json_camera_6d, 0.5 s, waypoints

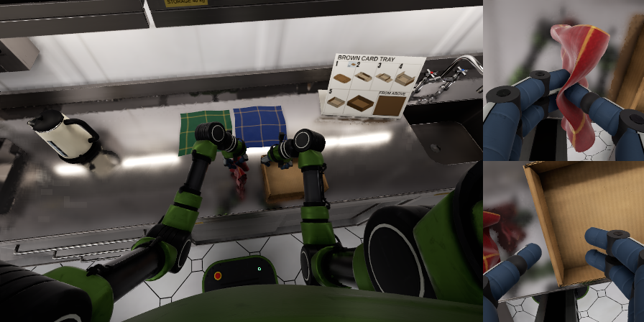R 138 13 884, 0 32 95, 100 2 -1, 40, tips 0 -29 145, 12 28 146, -12 28 147. L -27 12 886, 0 48 88, 99 -13 7, 0, tips 0 9 143, 12 -2 146, -12 -2 145. Base. Camera 928, 0 -48 -88
{"right": {"position": [0.138, 0.013, 0.884], "rotation": [0.022, -0.946, 0.324, 1.000, 0.020, -0.009], "gripper": 0.040, "thumb": [0.000, -0.029, 0.145], "index": [0.012, 0.028, 0.146], "middle": [-0.012, 0.028, 0.147]}, "left": {"position": [-0.027, 0.012, 0.886], "rotation": [-0.150, -0.869, 0.472, 0.989, -0.134, 0.068], "gripper": 0.000, "thumb": [0.000, 0.009, 0.143], "index": [0.012, -0.002, 0.146], "middle": [-0.012, -0.002, 0.145]}, "base": [0.000, 0.000, 0.000]}

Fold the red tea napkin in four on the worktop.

{"right": {"position": [0.138, 0.014, 0.884], "rotation": [0.022, -0.946, 0.324, 1.000, 0.020, -0.009], "gripper": 0.041, "thumb": [0.000, -0.030, 0.145], "index": [0.012, 0.029, 0.146], "middle": [-0.012, 0.028, 0.147]}, "left": {"position": [-0.056, 0.031, 0.910], "rotation": [-0.142, -0.865, 0.481, 0.990, -0.133, 0.052], "gripper": 0.000, "thumb": [0.000, -0.015, 0.129], "index": [0.012, 0.018, 0.134], "middle": [-0.012, 0.018, 0.134]}, "base": [0.000, 0.000, 0.000]}
